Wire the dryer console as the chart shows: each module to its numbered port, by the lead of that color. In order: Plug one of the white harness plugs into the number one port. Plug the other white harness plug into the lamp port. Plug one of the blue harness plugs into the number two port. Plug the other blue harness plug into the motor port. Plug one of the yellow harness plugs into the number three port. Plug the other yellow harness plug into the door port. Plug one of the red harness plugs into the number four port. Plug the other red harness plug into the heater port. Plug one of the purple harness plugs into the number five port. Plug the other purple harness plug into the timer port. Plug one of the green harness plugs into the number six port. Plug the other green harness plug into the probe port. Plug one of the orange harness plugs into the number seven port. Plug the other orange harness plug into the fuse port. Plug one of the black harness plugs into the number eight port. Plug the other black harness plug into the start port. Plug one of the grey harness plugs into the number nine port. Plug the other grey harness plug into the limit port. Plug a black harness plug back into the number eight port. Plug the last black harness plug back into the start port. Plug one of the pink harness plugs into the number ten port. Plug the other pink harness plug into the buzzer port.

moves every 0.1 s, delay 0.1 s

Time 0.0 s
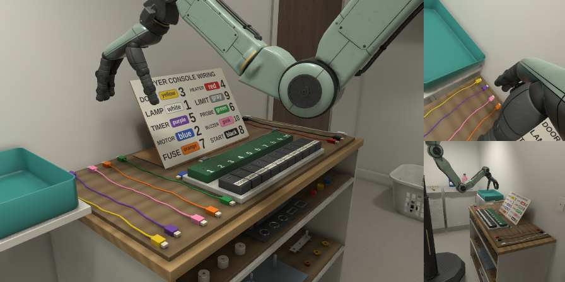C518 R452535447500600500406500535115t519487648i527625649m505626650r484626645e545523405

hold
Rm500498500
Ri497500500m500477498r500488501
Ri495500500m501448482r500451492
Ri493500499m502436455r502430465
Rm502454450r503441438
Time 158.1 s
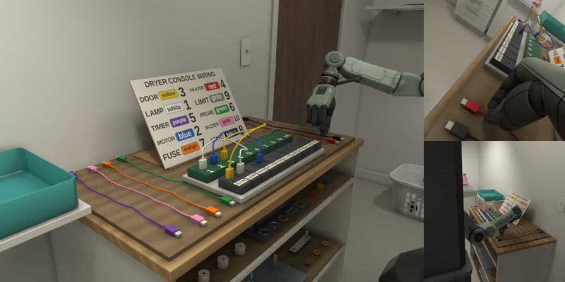C518 R601588550507599493435500424000t520545649i522567650m508552589r487548579e691545546

R509510492
R514504488
R517501486
R518500485
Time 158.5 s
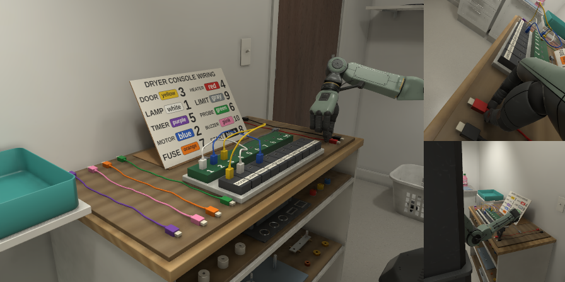C518 R605592547508599493435500424000t519545649i522567650m508552589r487548579e695548544

R518500485500501500500
R518500485
R517501485
R515502487
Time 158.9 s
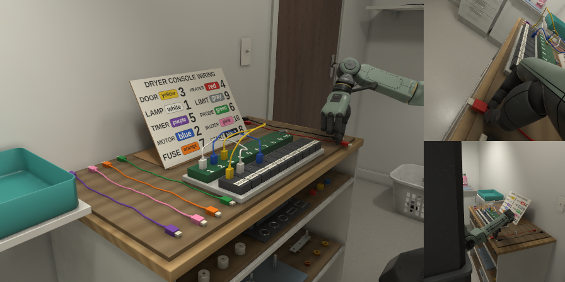C518 R613592541507600494435500424000t519545649i522567650m508552589r487548579e703553539

R513504489
R511505491
R508504493
R505503495
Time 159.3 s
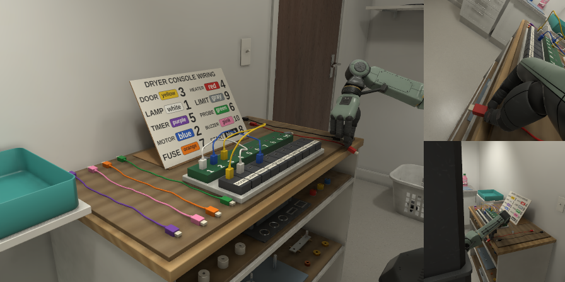C518 R619594536507600494435500424000t519545649i522567650m508552589r487548579e709556536

hold
hold
hold
hold
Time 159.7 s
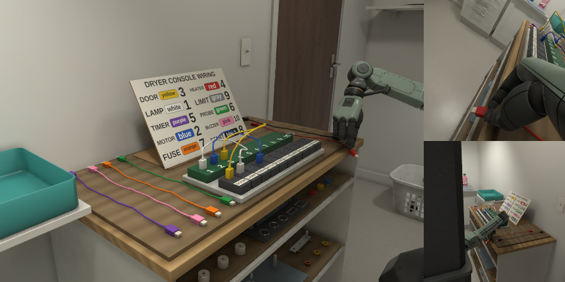C518 R620594534507600494435500424000t519545649i522567650m508552589r487548579e711556535

R500499500t500499500i500501500
R500498500t500496500i500504500
R500498500t500493500i499508500
R500498500t500490500i499510500
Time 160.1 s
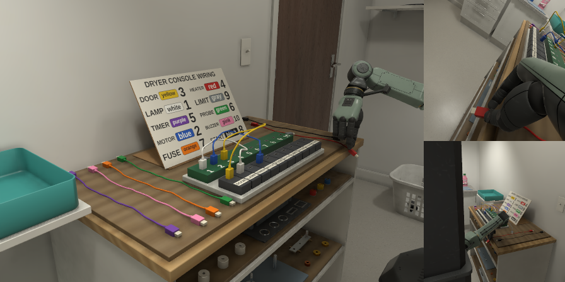C518 R620594534507600494435500424000t519544649i522568650m508552589r487548579e711556535

R500498500t500490500i499510500
R500499499500501499500
R501501499497500496500
R502502499494499492500
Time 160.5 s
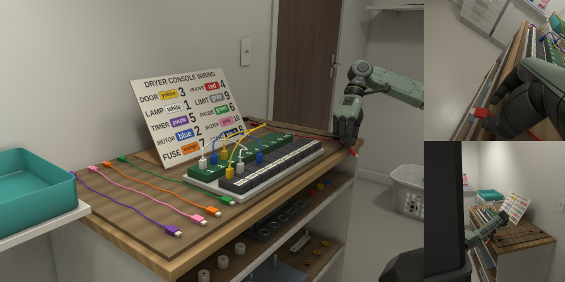C518 R620593534508599493434500425014t519533649i521580650m508552589r487548579e710556535

R502502499492499488500
R501502498491499487500
R501506499493499491500
R501509500497500496500
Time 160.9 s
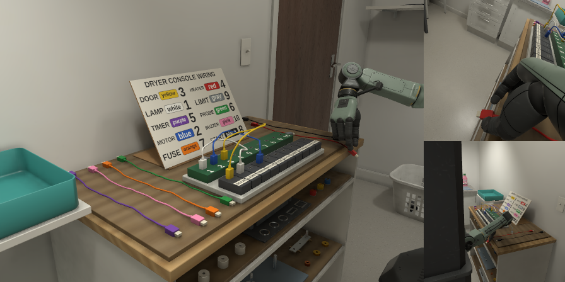C518 R622594533523596483436502424016t519532649i521581650m508552589r487548579e703553539

R500509501499500499500
R498507502
R497505503
R497502502
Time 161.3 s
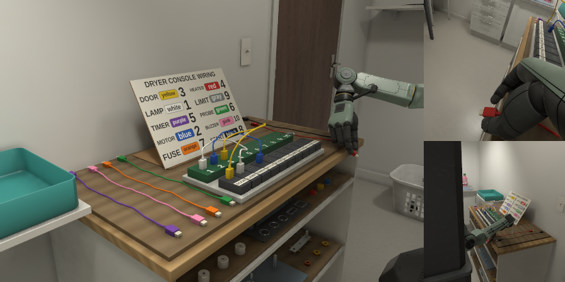C518 R622598533527594480436502423016t519532649i521581650m508552589r487548579e701552540

R498501501
R500500500
hold
Rt500500499
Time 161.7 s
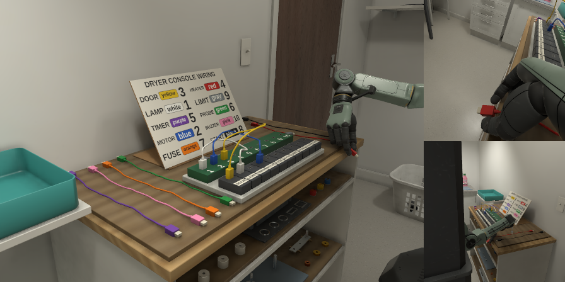C518 R621598534527594480436502423016t520532649i521581650m508552589r487548579e701552540

Rt500504500i500497500
Rt500507500i500494500
Rt499505500i500494500
Rt500506500i501494500
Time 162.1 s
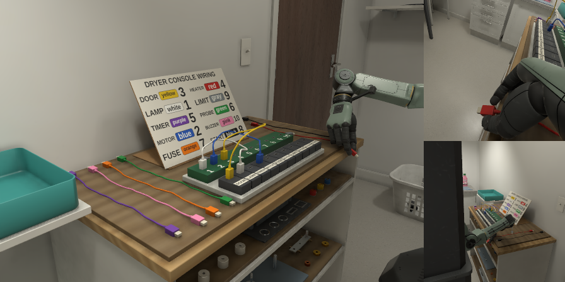C518 R621598534527594480436502423009t520536649i521577651m508552589r487548579e701552540

Rt500505500i501494500
Rt500505500i501494500
Rt500506498i501492498
Rt501519493i503480492m500500497r500500497
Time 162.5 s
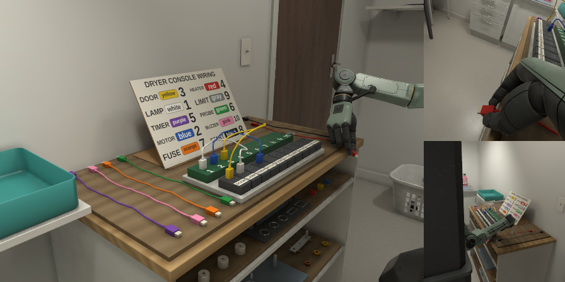C518 R621598534527594480436502423004t520539650i521573651m508552589r487548579e701552540

Rt503531487i505470486m500500496
Rt504533486i506468485r500500496
Rt504534486i505467485m500500496r500500497
Ri504467484m500500496r500500497
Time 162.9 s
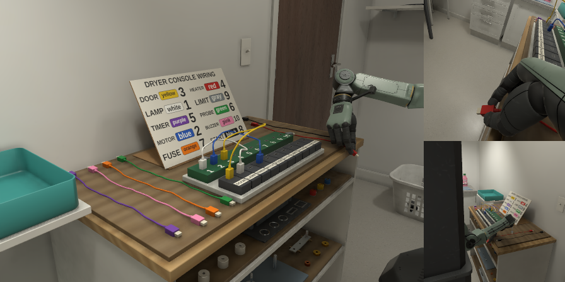C518 R621598534527594480436502423002t519541648i523571650m508552585r487548575e701552540

Rt505533486m500500496r500500497
Rm500500496r500501497
hold
R500499500m500500496r500501497
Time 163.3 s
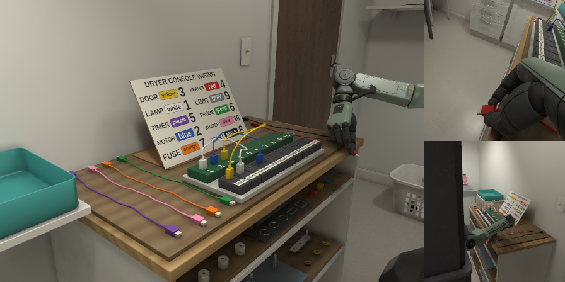C518 R621598534527594480436502423002t519541648i523571650m508553580r487549572e701552540

R500495500500500501500
R501490500501499503500m500501497r500501497
R503483498502499506500
R506477495502499508500
